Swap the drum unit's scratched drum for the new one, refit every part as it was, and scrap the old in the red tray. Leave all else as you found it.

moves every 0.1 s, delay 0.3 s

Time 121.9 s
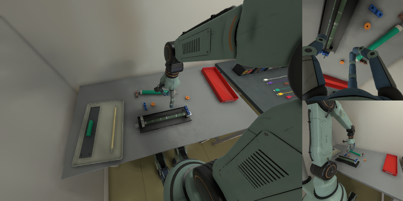C556 R528610336499600500477500597045t500424646i507504646m493504646e548504265 E486556

R542511490
R527521494
R513528497
R504529500
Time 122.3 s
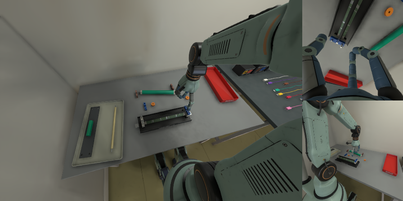C556 R549610331499600500477500597045t500424646i507504646m493504646e550503257 E486556

R501527500
R501521498
R501513496
R501507497
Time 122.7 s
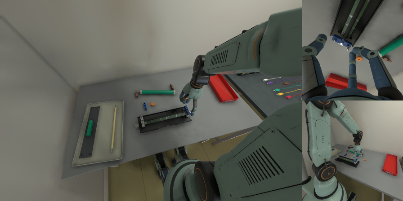C556 R554622330500600499477501597045t500424646i507504646m493504646e550503261 E486556

R500502499i499499500
hold
R500500499
Rt500508501i498498499m500499500
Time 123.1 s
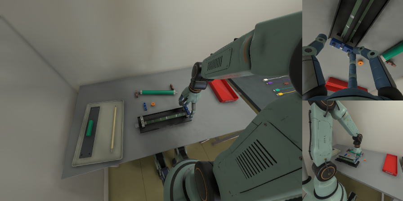C556 R555627329500600500477500597046t500424646i507505646m493504646e550504265 E486556

Rt500510502m502498498
Rt500510502i496497498m504496497
Rt500508501i495496498
Rt500506500m506495496
Rt500506500i496497498
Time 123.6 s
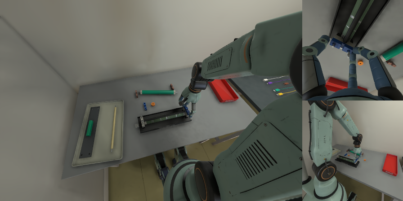C556 R555627328500600500477500597040t500432648i507505646m493504646e550504265 E486556

Rt500508500i496496497m505495496
Rt500510500
Rt500512501i496495497
Rt500513501m504495497
Rt500513500
hold
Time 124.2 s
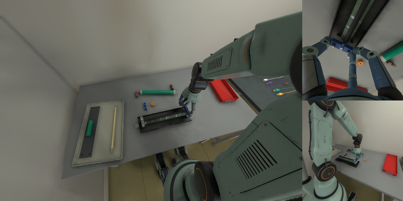C556 R555627328500600500477500597037t500436648i506504646m493504646e550504265 E486556

hold
R500494500
R500488500
R500482500
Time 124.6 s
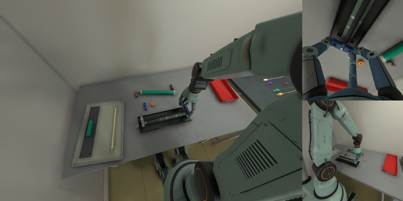C556 R555627328500600499477500597037t500438647i506505646m493505646e550504265 E486556

R500478500
R500478501
R500481500
R500488500
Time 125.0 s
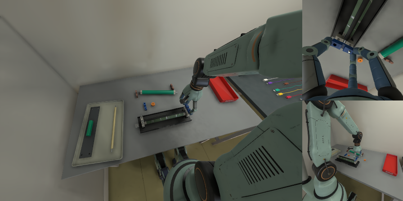C556 R555621328500600500477500597037t500438647i506506646m493505646e550504262 E486556

hold
hold
hold
R507501502
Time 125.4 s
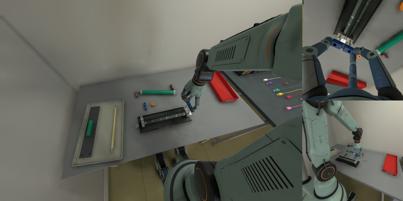C556 R555614328500600500477500597037t500438647i506506646m493505646e549502256 E486556

R515504505
R526514509
R535525512
R536533513501499499500
R533539511
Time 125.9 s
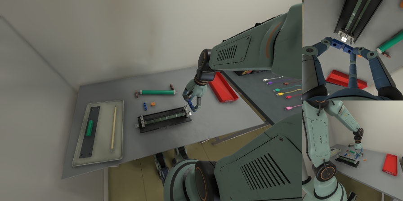C556 R558615329500600499477500597037t500438647i506506646m493505646e549503258 E486556

R525540508
R516537505
R507527502
R502516500
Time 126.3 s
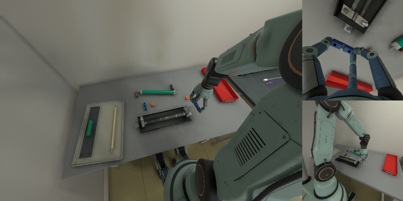C556 R573628334500600500476500597037t500438647i506506646m493505646e553507273 E486556

R500508499
hold
hold
Rt500495500i503502500m497502500
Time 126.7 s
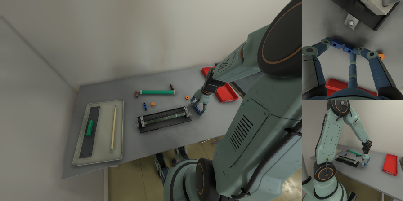C556 R577640335500600500476500597037t500438647i506506646m493505646e557511283 E486556

Rt500492499
Rt500490498
Rt500491498i503501500m497502500
Rt500496500i504501500m497501500
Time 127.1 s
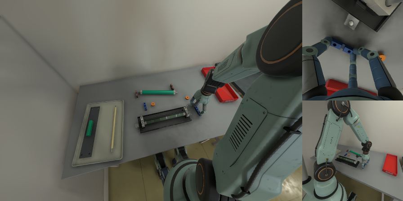C556 R577641335500600500476500597040t500436647i507506646m492506646e557511283 E486556

Rt500500501m496501500
Rt500500501i504501500m496501500
Rt500499501i504501500
Rt500498500m497501499
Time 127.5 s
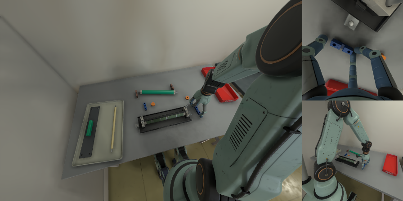C556 R577641335500600500476500597051t500427646i510508646m489508646e557511283 E486556

Rt500498500i503501500m496502500
Ri503502500m496502500
Ri503502500m495503501
R500498500i504502500m495503501
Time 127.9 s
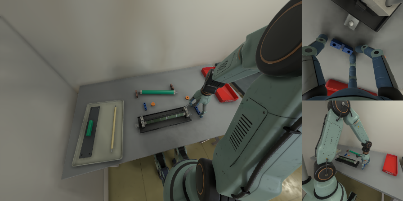C556 R577641335500600500476500597056t500426647i514509646m485509645e557511283 E486556

R500490501i504502500m495503501
R500482500i505502501
R500478500i504502501
R499478500
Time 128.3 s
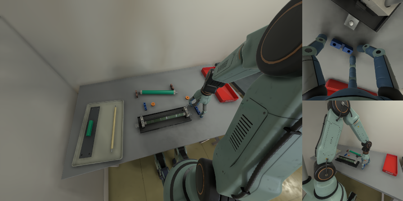C556 R577640335500600500476500597064t500425647i518511646m480512646e557511283 E486556

R499487500
Ri501501500
hold
hold
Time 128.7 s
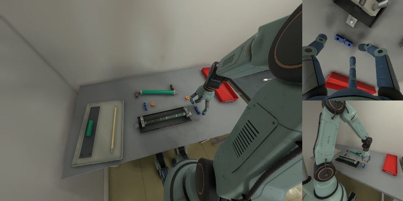C556 R577631335500600500476500597069t500425647i522513647m477513647e555508277 E486556

R498489499t500513500i509505495m491505495
R494478497t500523500i505503486m495503486
R482469493t500522500
R471467489t500517500i498499491m502499491
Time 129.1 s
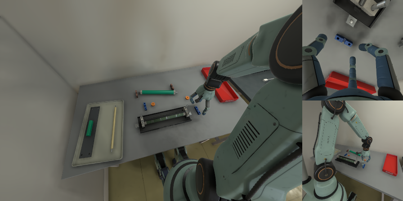C556 R577631335500600500476500597070t500425647i523513647m477513647e555508276 E486556

R462470485t500512499i494496497m506496497
R458477483t500512495i496498499m505497499
R454482481499500501500t500512491i495497500m505497500
R452488481t500510489
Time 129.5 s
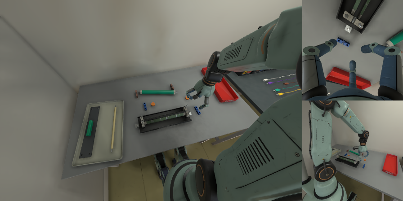C556 R567617332501600501476500597057t500450647i526515633m474515633e551504264 E486556

R451495481t500513490i498499500
R451501481t500511494
R452509481t500509498
R455518482499501501500t500496502i497498498m503499498
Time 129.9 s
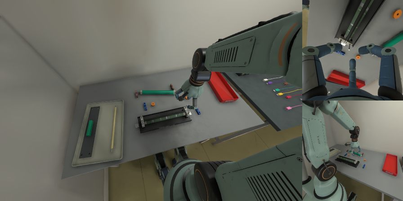C556 R547610324501600500476500597039t500465637i521512633m479512633e550502251 E486556

R467529487t500503500i500500499m500500499
R478536492m499500500
R489536496i501501501
R496531499t500502499
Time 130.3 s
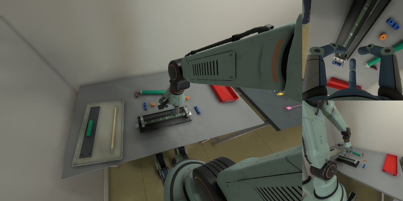C556 R527616317501600500477500597032t500472634i519511632m481511632e552501250 E486556

R499523501
R500515501
R500508500
hold
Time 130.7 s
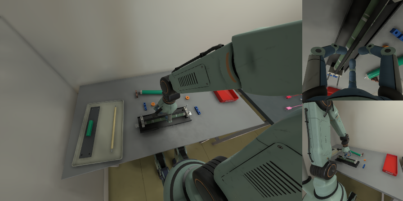C556 R523630315501600499477501597031t500477633i520512633m480511632e549503260 E486556

hold
hold
Rt500505500i496497500m504498500
hold
Ri496497500m504498500
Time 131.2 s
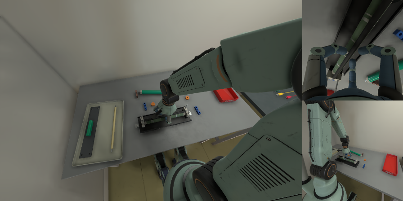C556 R523633315500600499477501597031t500477633i520512633m480511632e547504264 E486556

Rt500503500i495497500m504498500
Rt500503500i495498500m504498500
Rt500501500i495497500m504498500
Rt500498500i495497500m504498500
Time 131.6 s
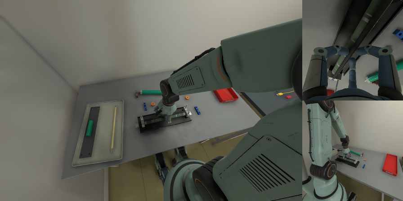C556 R523633315500600500477501597022t500481633i516509633m483509633e547504264 E486556

Ri495497500m504497500
Ri495497499m504497500
Ri495497499m504497500
Ri495497499m505497500
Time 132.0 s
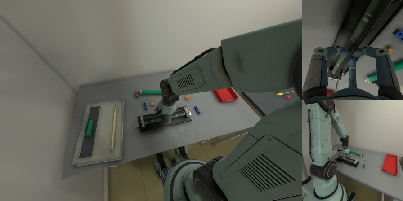C556 R523633315500600500477500597015t500481633i511507633m488507633e547504264 E486556

Ri495497500m505497500
Rm505497499
Rt500504498i497498497m503498497
Rt500506497i494496494m506497494
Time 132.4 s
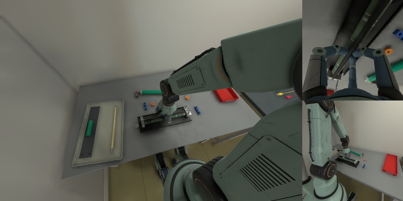C556 R523633315500600500477500597009t500480633i507505633m492505633e547504264 E486556

Rt500509495i491494491m509495491
Rt500508496
Rt500508496m510494492
hold
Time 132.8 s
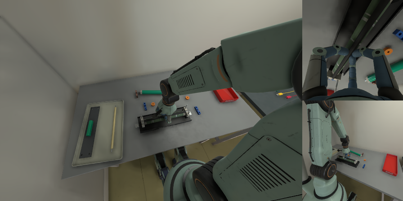C556 R523633315500600499477501597007t500481632i506504633m492504633e547504264 E486556

hold
R500494500
R500487500
R500479500
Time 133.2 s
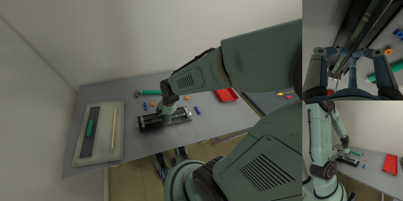C556 R523633315500600499477501597006t500482632i505504633m494504632e547504264 E486556

R500473500
R500472500
R500476500
R500487500500500500500
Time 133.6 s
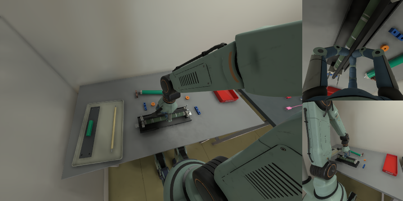C556 R523626315500600500477500597006t500482632i505504633m494504632e549503260 E486556

R500496500
hold
hold
R489497499500495500500
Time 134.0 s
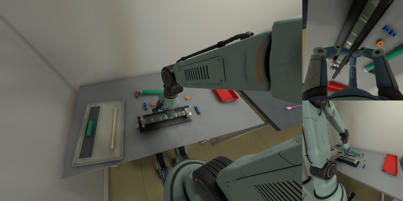C556 R523618315500600500477500597006t500482632i505504633m494504632e552502253 E486556

R477494497500490500500
R466496495500486500500
R459499494500483500500
R457501493500481500500
R455501492499481501500
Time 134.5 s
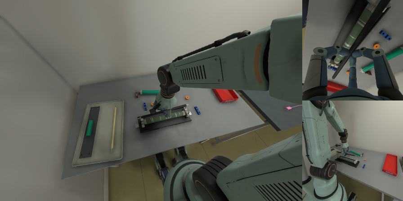C556 R518617315500600500470500595006t500482632i505504633m494504632e552502254 E486556

R455502492499481501500
R455504493500481501500
R456505493500481501500
R456505493500481501500
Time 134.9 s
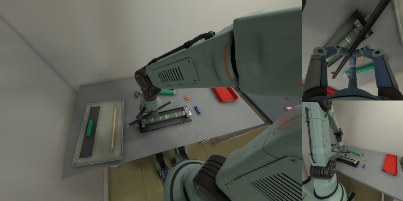C556 R500617312501600500445500584006t500482632i505504633m494504632e548503260 E486556

R456506493500481501500
R457507493500482501500
R456508493500482501500
R456508494500481501500
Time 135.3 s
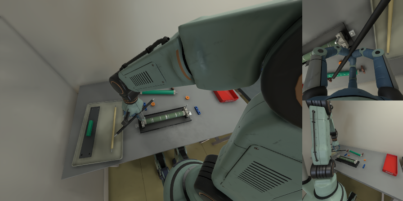C556 R480619309501600500424500564006t500482632i505504633m494504632e538506267 E486556

R457510494500481500500
R458511493500482500500
R458513493499482501500
R459516494499481501500
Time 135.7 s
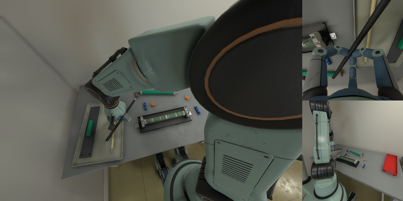C556 R460622306500600500409500540006t500482632i505504633m494504632e525512272 E486556

R460521494500481501500
R465525495501482501500
R477528496500485501500
R487529498500489501500
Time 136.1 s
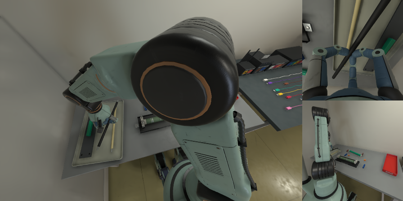C556 R442628304501600499401501513006t500482632i505504633m494504632e510520276 E486556

R495523499500494501500
R499514500
R501507500
hold
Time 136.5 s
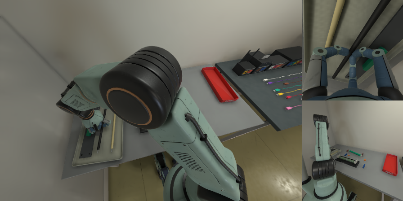C556 R431640302501600500400501490006t500482632i505504633m494504632e499529278 E486556

hold
hold
R500500500t500506497i493495494m507495494
R500499500t500502498i502500497m498500497
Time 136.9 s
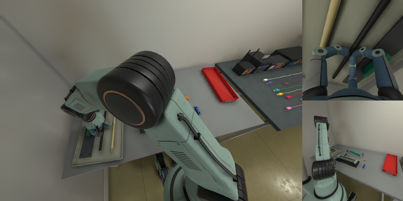C556 R430644302500600500401500489006t500482632i505504633m494504632e497530278 E486556

Rt500496500i511506499m489505500
Rt500494501i514507500m486507501
Rt500494501i515507501m487507502
Rt500497501i508504501m493504501
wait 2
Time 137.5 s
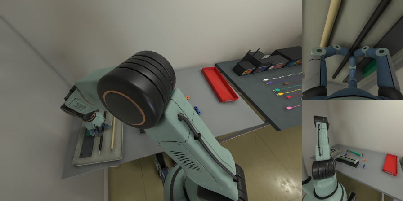C556 R430644302500600500401500489019t500479632i513508631m486508632e497530278 E486556

hold
hold
hold
hold
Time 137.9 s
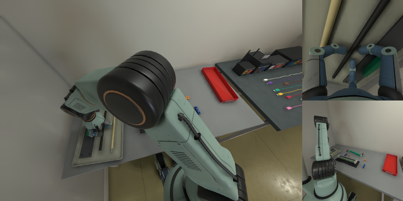C556 R430644302500600500401500489032t500476633i521512632m479512633e497530278 E486556

hold
R501490500500501500500
R503479501500504500500
R506473501500510500500
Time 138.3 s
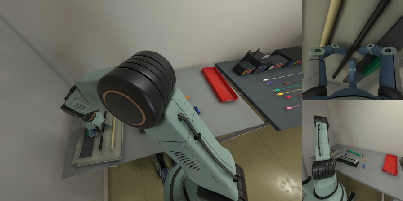C556 R430644302500600500401500489032t500476633i521512632m479512633e497530278 E486556

R511473502500516500500
R516475504500519500500
R521477505500519500500
R524481505500519499500
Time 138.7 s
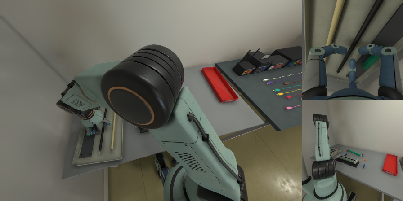C556 R432636302500600500400500496032t500476633i521512632m479512633e501527277 E486556

R526483506500519499500
R527485507500519500500
R528487507499519500500
R528488506499519499500
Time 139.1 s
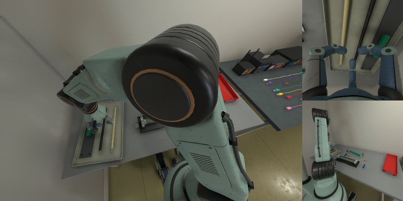C556 R440626304500600500403500525032t500476633i521512632m479512633e510519275 E486556

R528489506500519499500
R529490506500518499500
R530491507500518500500
R530492507500519500500
